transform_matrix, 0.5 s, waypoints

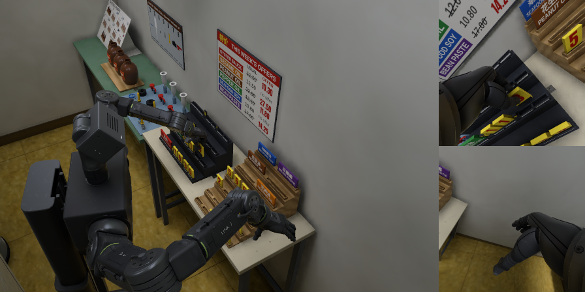R 527 -226 406, 0 0 -100, 100 0 0, 81, tips 13 -10 103, 18 89 104, 3 90 105, -11 90 102, -24 88 86. L 418 459 153, 2 1 -100, -93 -36 -2, 0, tips 13 -30 105, 13 -47 106, 6 -37 58, -8 -34 52, -18 -33 47. Base. Camera 251 -849 1344, 14 73 -67, 98 -19 0
right matrix: -0.001 1.000 -0.001 0.527 1.000 0.001 0.001 -0.226 0.001 -0.001 -1.000 0.406; gripper: 0.081; thumb: 0.013 -0.010 0.103; index: 0.018 0.089 0.104; middle: 0.003 0.090 0.105; ring: -0.011 0.090 0.102; little: -0.024 0.088 0.086
left matrix: 0.363 -0.932 0.022 0.418 -0.932 -0.363 0.005 0.459 0.003 -0.023 -1.000 0.153; gripper: 0.000; thumb: 0.013 -0.030 0.105; index: 0.013 -0.047 0.106; middle: 0.006 -0.037 0.058; ring: -0.008 -0.034 0.052; little: -0.018 -0.033 0.047
base: 0.000 0.000 0.000

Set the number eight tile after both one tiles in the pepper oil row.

right matrix: -0.001 1.000 -0.001 0.528 1.000 0.001 0.001 -0.227 0.001 -0.001 -1.000 0.406
left matrix: 0.365 -0.931 0.021 0.407 -0.931 -0.365 0.010 0.480 -0.001 -0.023 -1.000 0.127; thumb: 0.014 -0.034 0.103; index: 0.014 -0.043 0.104; middle: 0.006 -0.037 0.059
base: 0.000 -0.001 0.000
